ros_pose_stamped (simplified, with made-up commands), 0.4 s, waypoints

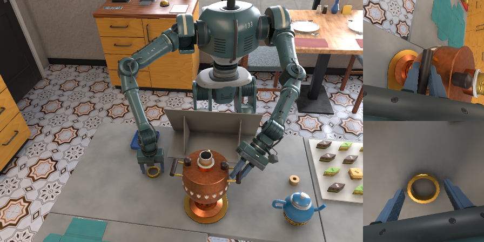R 458 -416 21, -1 0 -100, 5 100 -1, 76. L 677 -98 199, 38 -66 -65, -21 -75 63, 18. Base. Camera 1319 -301 1024, -76 3 -64, 8 100 -5
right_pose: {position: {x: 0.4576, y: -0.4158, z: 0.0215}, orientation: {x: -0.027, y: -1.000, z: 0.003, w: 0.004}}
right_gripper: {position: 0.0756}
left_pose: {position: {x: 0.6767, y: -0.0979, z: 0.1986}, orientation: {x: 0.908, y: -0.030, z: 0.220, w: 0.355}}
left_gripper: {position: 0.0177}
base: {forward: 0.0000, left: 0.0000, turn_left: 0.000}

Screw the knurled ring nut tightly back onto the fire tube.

right_pose: {position: {x: 0.4570, y: -0.4158, z: 0.0134}, orientation: {x: -0.027, y: -1.000, z: 0.003, w: 0.003}}
left_pose: {position: {x: 0.6758, y: -0.0981, z: 0.1957}, orientation: {x: 0.908, y: -0.032, z: 0.220, w: 0.355}}
left_gripper: {position: 0.0000}
base: {forward: 0.0000, left: -0.0002, turn_left: 0.000}
